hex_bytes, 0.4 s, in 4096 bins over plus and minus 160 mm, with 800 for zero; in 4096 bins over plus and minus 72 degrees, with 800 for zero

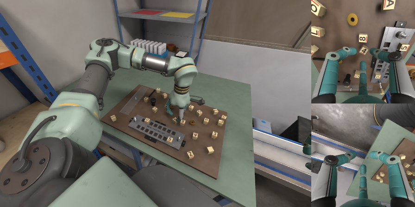R 444 348 137, 0 100 0, -82 0 57, 38, tips 0 -27 147, 23 14 147, -23 14 147. L 102 454 401, 0 100 0, 11 0 -99, 38, tips 0 27 147, 24 -13 147, -23 -14 147. Base. Head 38 43. Camera 1431, 0 69 73, 100 0 0

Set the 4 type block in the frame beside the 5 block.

800800800800800800BAD8008008008008008008008008007F87FE8247FD7FD805BB1800800800800800800800800800800800800800800
